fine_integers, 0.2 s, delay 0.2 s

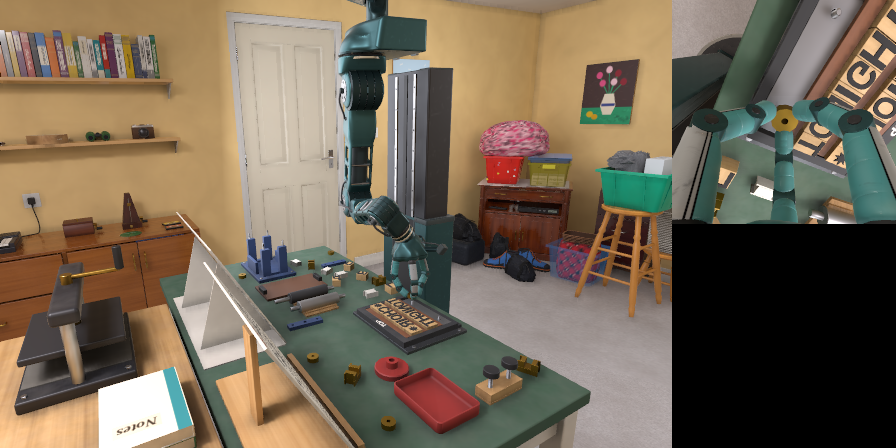R 55 212 52, 0 16 -99, 100 4 0, 20, tips 0 -17 152, 16 9 152, -17 10 152. Base. Camera 695 1041 526, -43 -86 -26, -89 45 -3
5490,21249,5212,-20980,-21785,-1713,1983,0,-1732,15208,1573,908,15198,-1659,958,15217,0,0,0

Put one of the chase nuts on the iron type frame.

5335,21097,5133,-20886,-21871,-1654,528,0,-960,14881,619,335,14721,-640,305,14672,-5,-1,4
